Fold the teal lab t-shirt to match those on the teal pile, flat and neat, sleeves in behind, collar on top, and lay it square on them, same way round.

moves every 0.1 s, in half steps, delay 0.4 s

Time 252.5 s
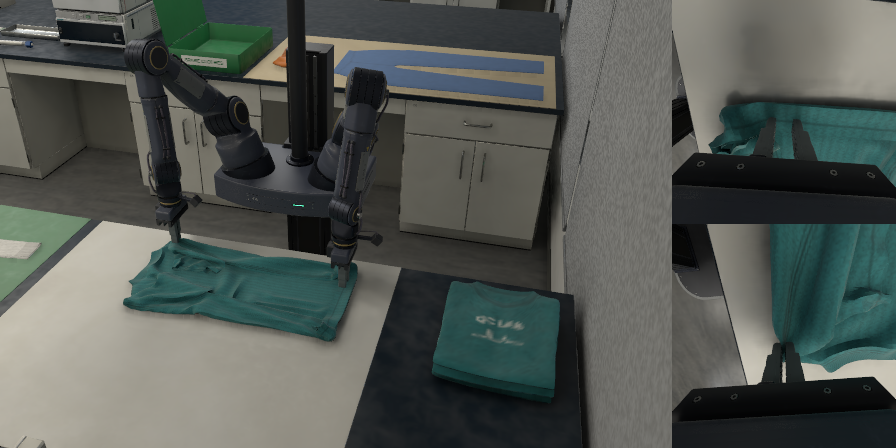C532 R383778665500600501473501404004e378643679 L508781615500600500473500404020e520647632

R489498506
R489498504
R491500504
R491500504
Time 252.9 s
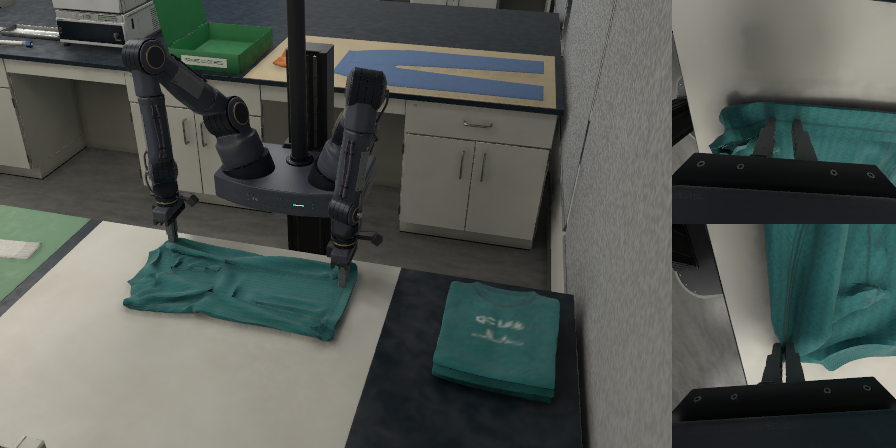C532 R381778665500600500473501404004e376643681 L508781615500600500473500404020e520647632

R489498504
R489498504
R489500506
R489500504
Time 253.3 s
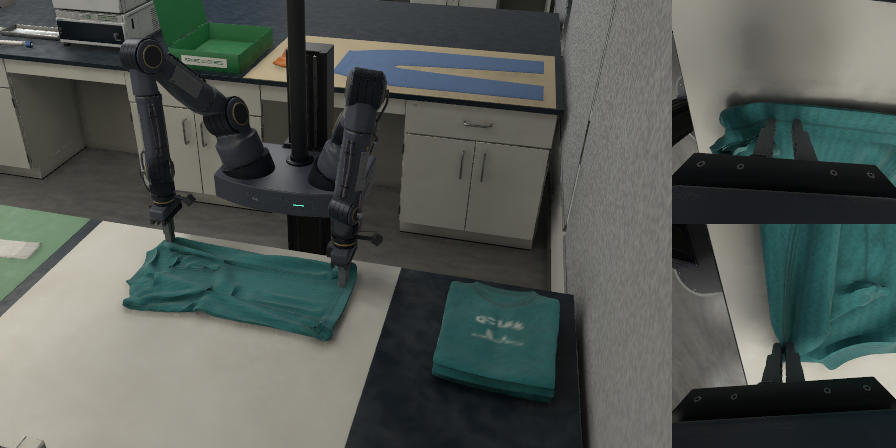C532 R379778666500600501473501404004e375643683 L508781615500600500473500404020e520647632

R489498504
R489498504
R489500506
R489500504
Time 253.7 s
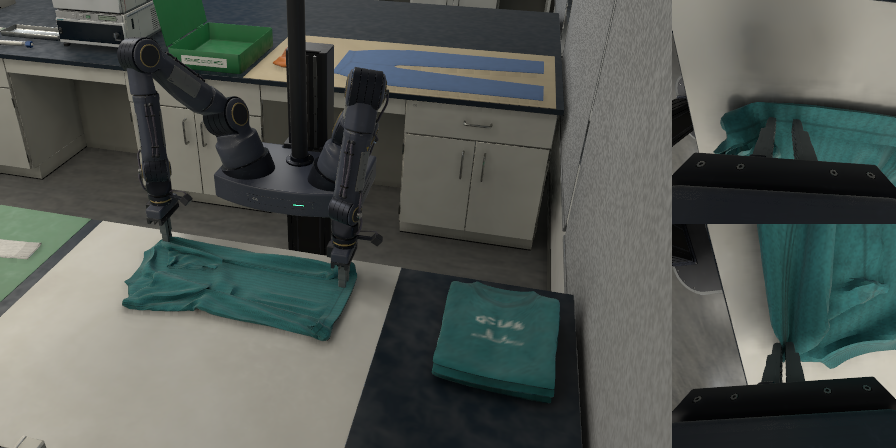C532 R376778667500600500473501404004e373644685 L508781615500600500473500404020e520647632

R489498504
R489498504
R489498506
R489500506
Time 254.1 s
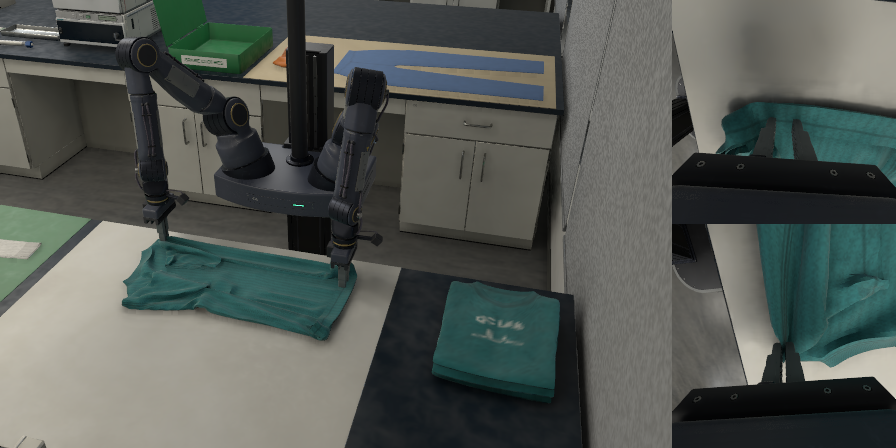C532 R374778667500600500473501404004e370644687 L508781615500600500473500404020e520647632

R489500506
R489498504
R489498504
R489500504
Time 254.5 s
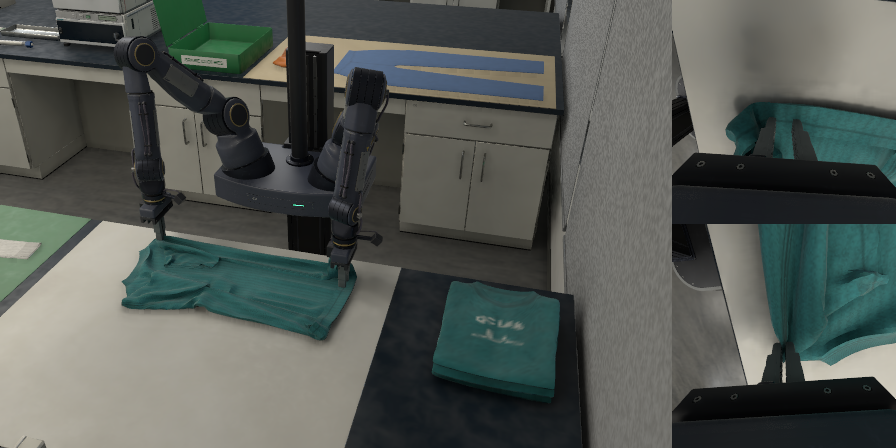C532 R371778668500600500473500404004e369644689 L508781615500600500473500404020e520647632

R489500504
R489498504
hold
hold
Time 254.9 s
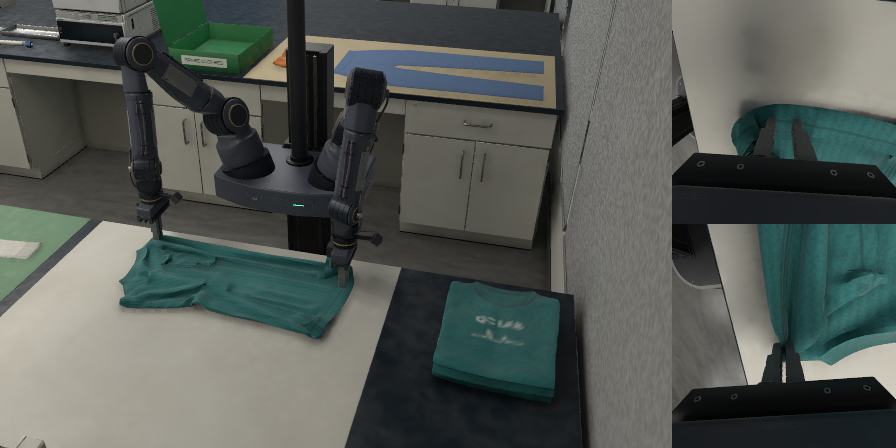C532 R369778669500600500473501404004e367645691 L508781615500600500473500404020e520647632

hold
hold
hold
L506488501
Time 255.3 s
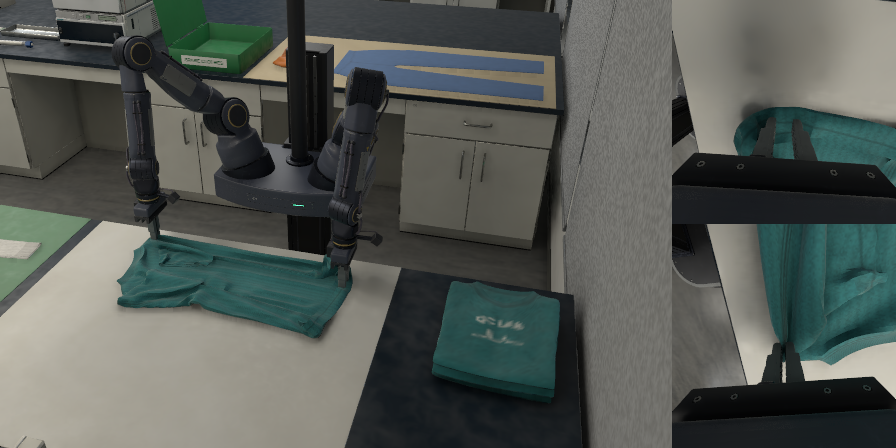C532 R367778669500600500473501404004e366645692 L508781615500600500473500404020e520647632

L508478500
L508472500
L508470498
L506470499
R500500502 L502474502500502498500
L501474504500508498500
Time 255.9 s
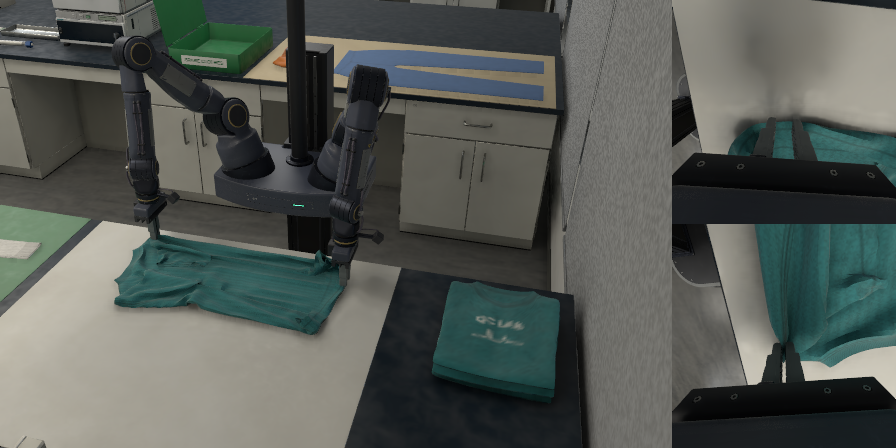C532 R367778669500600501473501404004e366645692 L509778615500600500473500404020e523644634

L499472504500512500505
L499470504500520500500
L499470506500526500509
L497474507500532500500
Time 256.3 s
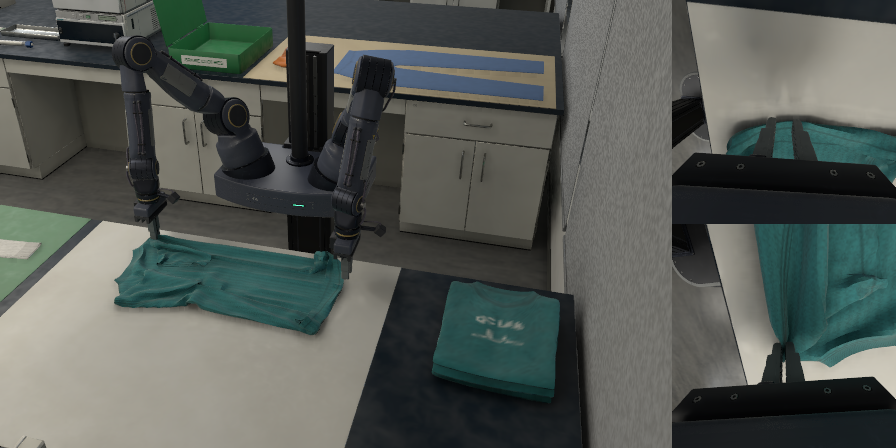C532 R367778669500600501473501404004e366645692 L510772615500600500472500404020e525640639

L497480507500536500503
L496488509502536500500
L496494511500536500503
L496498511500536500500
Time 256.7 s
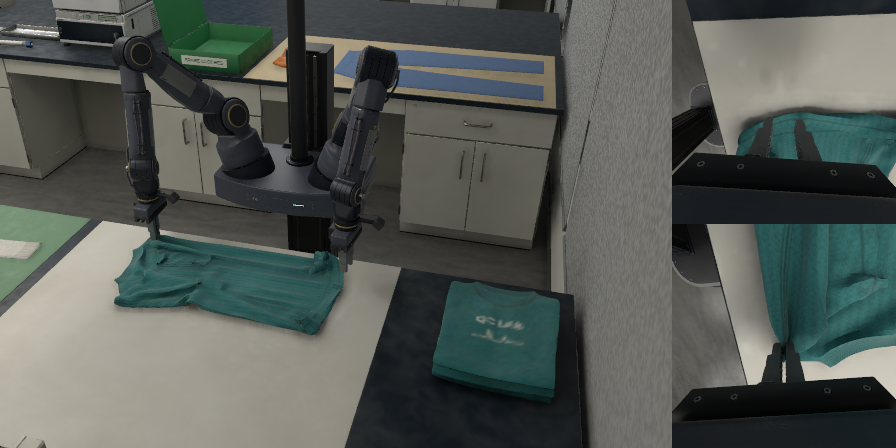C532 R367778669500600501473501404004e366645692 L509766616500600499457500410029e529636644

L494500511500536500504
L493500514500536500500
L493500516500538500503
L493498516500538500500
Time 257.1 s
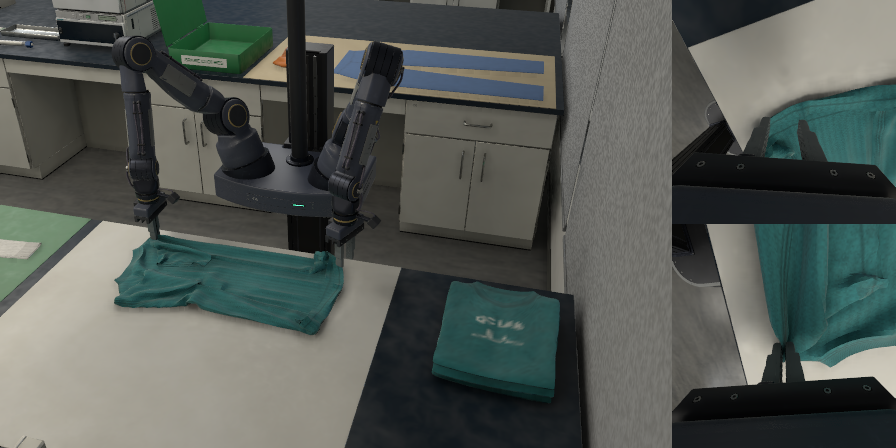C532 R367778669500600501473501404004e366645692 L508764618500600500434500425035e531636646

L491498516500538500503e512504498
L491500516500536500500e512504498
L491500516500536502500e506502499
L491500516500536502500e502500500
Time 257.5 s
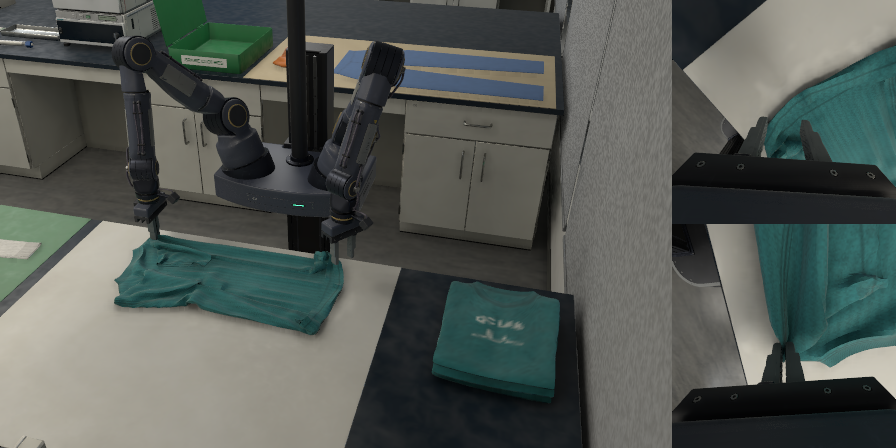C532 R367778669500600501473501404004e366645692 L507764620501600500416500446042e531636646

L491498516500534500505
L491498518500530500500
L489498518500530500500
L491500516500528500500
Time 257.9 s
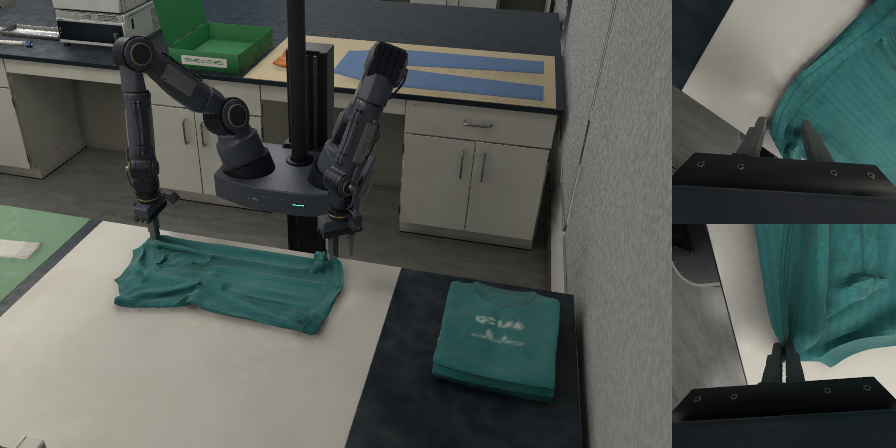C532 R367778669500600501473501404004e366645692 L504764623500600500404500471045e533636646

L491500514500526500503
L493500514500522500500
L493498516500522500500
L493498514500520500500
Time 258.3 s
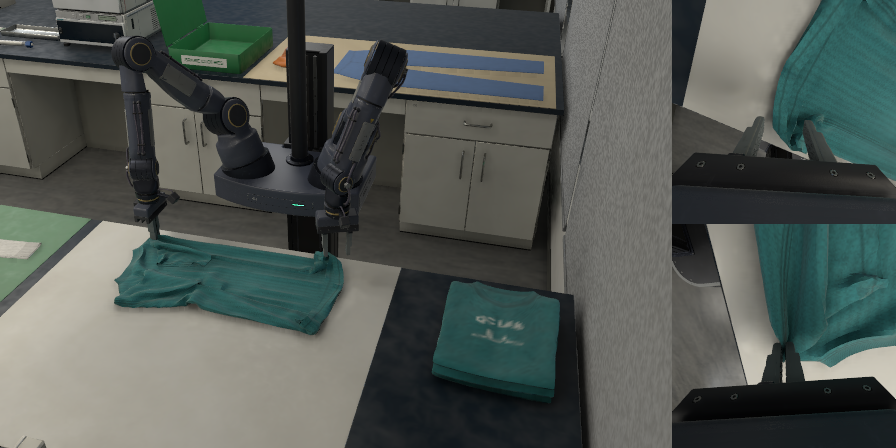C532 R367778669500600501473501404004e366645692 L502764627500600500400500494050e532636646

L494500511500518500500
L494500511500516500500
L494500511500514500503
L496498511500514500500
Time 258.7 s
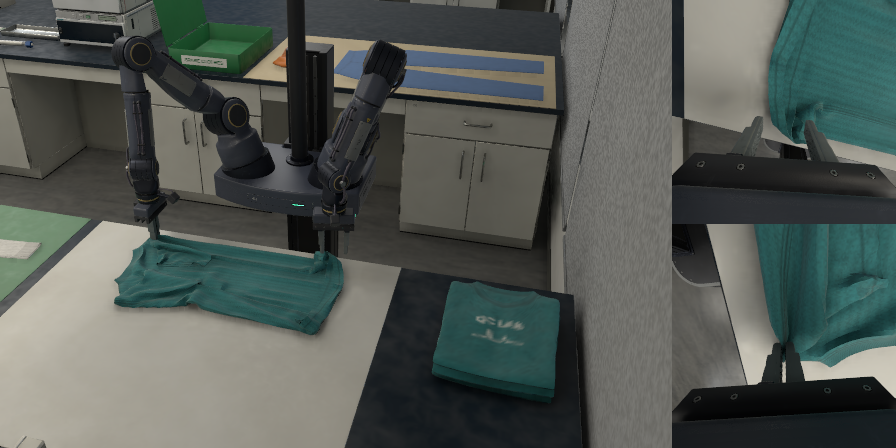C532 R367778669500600501473501404004e366645692 L501764629500600500401500511053e532635646

L496498509500512500500
hold
L499500504500502500500
hold
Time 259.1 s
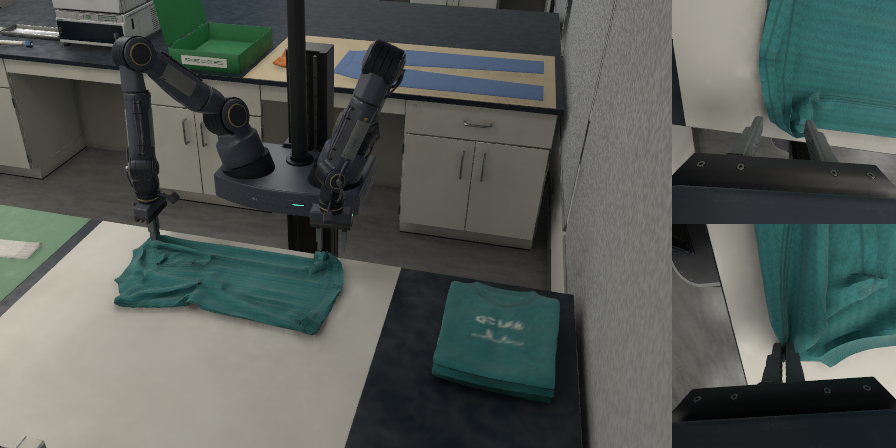C532 R367778669500600501473501404004e366645692 L499764631500600500403500523054e531635646

hold
hold
hold
L500500502500500500495
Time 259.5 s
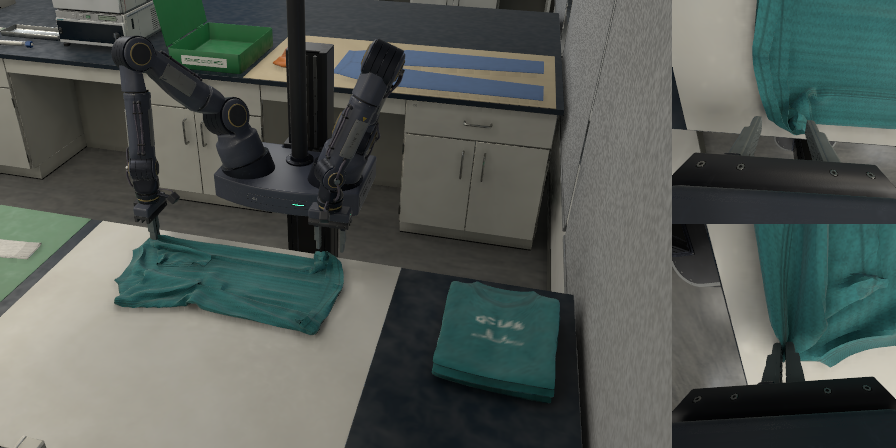C532 R367779669500600501473501404004e366645692 L499764632500600500404500527056e531635646

L497500505
L493500507
L492498510
L492500510
L492500510500500500495
L492500510
L492500510
